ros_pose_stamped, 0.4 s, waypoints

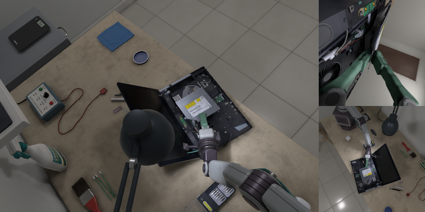R 355 -519 790, 9 -94 -34, 3 -34 94, 0. Camera 372 -196 1590, 17 -42 -89, -98 -3 -17
pose: {position: {x: 0.3553, y: -0.5186, z: 0.7902}, orientation: {x: 0.818, y: 0.037, z: 0.027, w: 0.573}}
gripper: {position: 0.0000}

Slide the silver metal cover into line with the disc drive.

pose: {position: {x: 0.3553, y: -0.5184, z: 0.7899}, orientation: {x: 0.820, y: 0.037, z: 0.027, w: 0.571}}
gripper: {position: 0.0140}
